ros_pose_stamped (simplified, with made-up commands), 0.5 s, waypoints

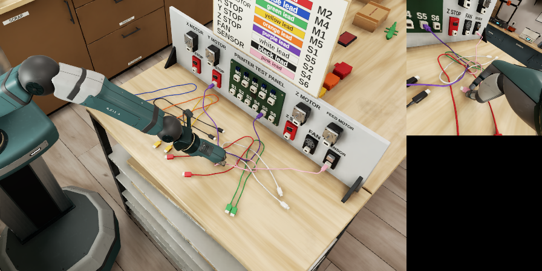R 553 528 19, -11 32 -94, 94 35 1, 0, tips 15 36 124, 16 56 125, 6 43 74. Base. Camera 1023 33 1009, -45 42 -78, 69 73 -1
pose: {position: {x: 0.5526, y: 0.5277, z: 0.0192}, orientation: {x: -0.563, y: -0.808, z: -0.102, w: 0.141}}
gripper: {position: 0.0000}
thumb: {thumb_x: 0.0155, thumb_y: 0.0362, thumb_z: 0.1245}
index: {index_x: 0.0162, index_y: 0.0564, index_z: 0.1252}
middle: {middle_x: 0.0057, middle_y: 0.0432, middle_z: 0.0739}
base: {forward: 0.0000, left: 0.0000, turn_left: 0.000}

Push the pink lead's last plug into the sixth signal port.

pose: {position: {x: 0.5524, y: 0.5271, z: 0.0121}, orientation: {x: -0.563, y: -0.808, z: -0.101, w: 0.141}}
gripper: {position: 0.0037}
thumb: {thumb_x: 0.0144, thumb_y: 0.0331, thumb_z: 0.1245}
index: {index_x: 0.0151, index_y: 0.0608, index_z: 0.1253}
middle: {middle_x: 0.0057, middle_y: 0.0431, middle_z: 0.0739}
